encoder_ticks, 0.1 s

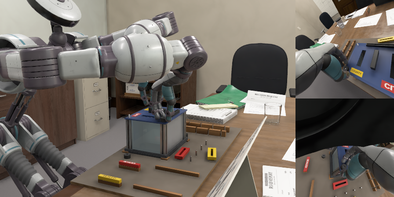R joints 131 35 -91 82 130 -99 -98, 726 -114 916, 0 0 -100, -86 51 0, 27, tips 21 34 153, 34 81 155, 9 82 154. L joints 148 33 -103 131 80 -107 142, 588 77 917, 0 0 -100, -67 -74 0, 27, tips 22 -34 153, 34 -82 155, 9 -82 155. Torso joints 275. Base. Camera 1177 -1154 1223, -43 88 -21, 90 44 -1
3541,2443,1017,2983,3529,917,932,27,21,34,153,34,81,155,9,82,154,3729,2420,874,3539,2962,832,3661,27,22,-34,153,34,-82,155,9,-82,155,275,0,0,2048

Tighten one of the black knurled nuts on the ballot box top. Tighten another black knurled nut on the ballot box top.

3541,2442,1017,2982,3529,917,932,20,21,39,153,34,76,155,9,77,154,3729,2422,873,3541,2958,834,3656,19,22,-40,153,34,-76,155,9,-76,155,275,0,0,2048
